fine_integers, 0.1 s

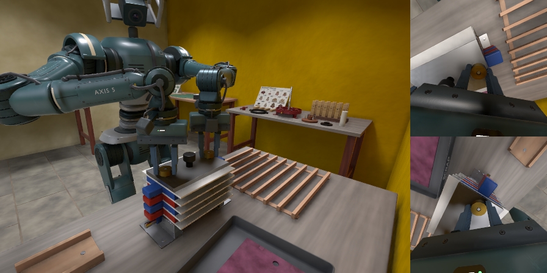R 474 -231 174, -1 1 -100, -76 -65 0, 33. L 489 -77 172, 0 0 -100, 68 74 0, 33. Base. Camera 828 -519 406, -59 74 -31, 78 63 2
47367,-23148,17354,-28465,13194,168,3311,48887,-7737,17184,-11383,-29273,-71,3273,0,0,0

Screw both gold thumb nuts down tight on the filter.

47293,-23093,17354,-28590,13341,300,2303,48892,-7705,17193,-11353,-29312,194,2297,2,0,0
